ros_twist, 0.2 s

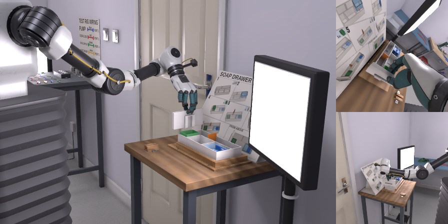R 560 -326 142, -1 0 -100, -31 -95 1, 8, tips 15 34 124, 23 58 125, 7 58 125, -10 42 56, -22 42 51. Base. Camera -758 -1321 543, 75 62 -24, 64 -77 0

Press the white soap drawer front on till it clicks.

twist: {linear: {x: 0.009, y: 0.004, z: -0.020}, angular: {x: 0.04, y: -0.01, z: -0.12}}
gripper: {position: 0.000}
thumb: {thumb_x: 0.000, thumb_y: 0.000, thumb_z: 0.000}
index: {index_x: 0.000, index_y: 0.000, index_z: 0.000}
middle: {middle_x: 0.000, middle_y: 0.000, middle_z: 0.000}
ring: {ring_x: 0.000, ring_y: 0.000, ring_z: 0.000}
little: {little_x: 0.000, little_y: 0.000, little_z: 0.000}
cmd_vel: {linear: {x: 0.000, y: 0.000}, angular: {z: 0.00}}
